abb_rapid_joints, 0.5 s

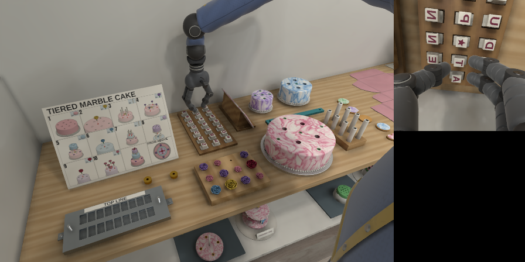R joints 100 51 -127 86 -61 8 67, 798 -506 934, -1 0 -100, 53 85 0, 27, tips 0 -26 177, 15 24 178, -15 24 178. Torso joints 849. Camera 244 271 1563, 46 -62 -64, -82 -57 -3
MoveAbsJ [99.5,50.9,-126.6,86.1,-61.5,7.6,67.3], vmax, fine, tool0;
g_MoveTo 26.8;
Set_thumb [0.0,-25.6,176.7];
Set_index [15.2,23.7,177.9];
Set_middle [-15.2,23.7,177.9];
Set_torso [848.8];

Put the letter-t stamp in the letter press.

MoveAbsJ [95.8,50.4,-125.4,83.8,-59.7,6.5,66.4], vmax, fine, tool0;
g_MoveTo 27.3;
Set_thumb [0.0,-25.9,176.8];
Set_index [15.2,24.0,178.6];
Set_middle [-15.2,24.0,178.6];
Set_torso [850.4];
